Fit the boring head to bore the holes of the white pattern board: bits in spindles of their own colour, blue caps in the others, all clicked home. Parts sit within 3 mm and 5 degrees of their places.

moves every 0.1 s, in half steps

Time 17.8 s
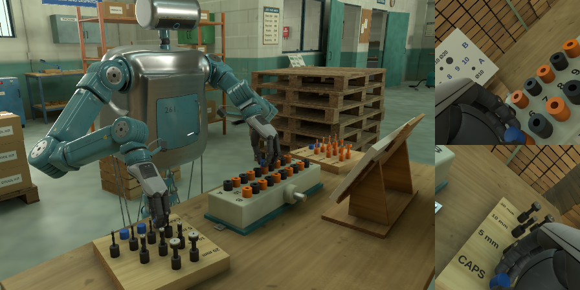C516 R457596433500600500551500414012t515534624i523561625m506561625e379570477 L528580489501600494433505574011t515467624i524440625m505442623e537559574

Rt501512496i499493498m500494498 L501494499
Rt501511497i499494498m500495498
Rt501509497i499495498m500496498
Rt501508498i499496499
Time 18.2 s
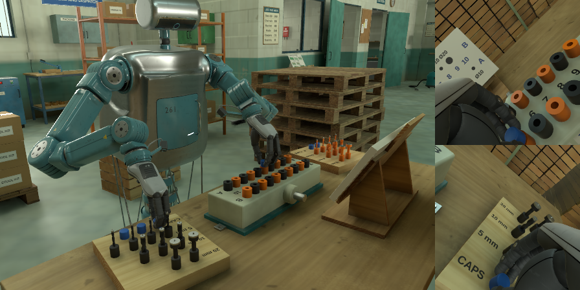C516 R458595433500600500551500414013t515533624i524560625m506561625e379570477 L528580489501600494433505574011t515467624i524440625m505442624e537559574

Rt501507498m500497499 L500500500
hold
hold
hold
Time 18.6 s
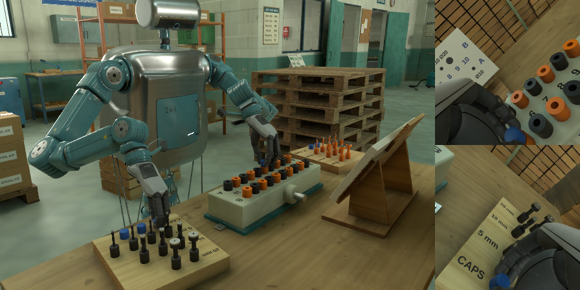C516 R458595433500600500551500414013t515533624i523561625m506561625e379570477 L528580489501600494433505574011t515467624i524440625m505442624e537559574

R500490500 Lt503475490i498514495m500510496
R500480500t501512497i499494498m500494498 Lt501489497i499506498m500504498
R501472501t501516495i499492497m500492497 Lt500501500i500499500m500499500
R507470504i499491497 L500498500t500501500
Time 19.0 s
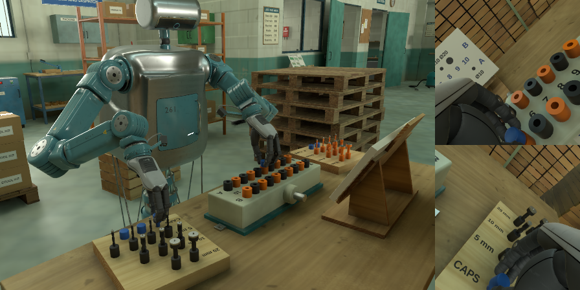C516 R458591434500600500551500414012t515533624i524560625m506561625e380569475 L528579489501600494433505574014t515469624i524438626m505441624e537559574

R520468508500498500500t502517494i499491497m500491496 L503484503t500501500i499498500m500498500
R535466515500496500500 L508470510t500501500i499498500m500498500
R546464523500494500500 L521466530t500504500i500496500m500495500e535474521
R556464527500494500500 L537474555t500506500i500495500m501494501e550474546
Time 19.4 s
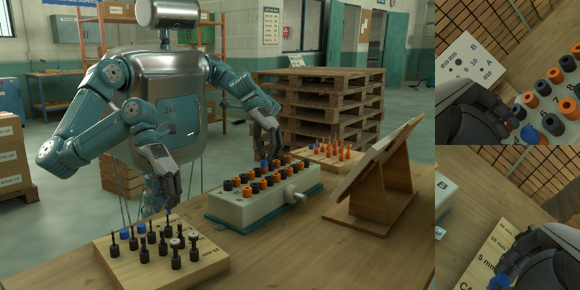C516 R466584437500600500554500416012t515534624i524560625m506561625e387568472 L531574494501600494433505574020t515471624i524435626m505437624e540556575

R561468528500494500500 L552484577503500500500m501495501
R564472528500492500500 L556490587m501496501
R565476530500490500500 L558496591
R565478530500490500500 L560500592501500501500
